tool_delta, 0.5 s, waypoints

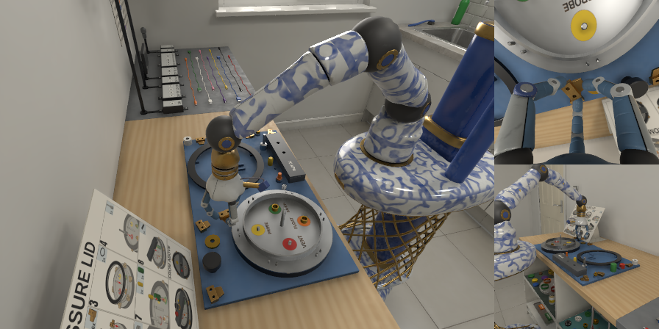R -40 566 465, -1 100 -1, -57 -1 -82, 31, tips 0 -27 146, 16 9 144, -21 14 146. Base. Camera 639, 2 64 76, 100 -3 0

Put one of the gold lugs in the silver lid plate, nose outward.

R624529490500501562485t500506498i500500500m504492498 B500500500
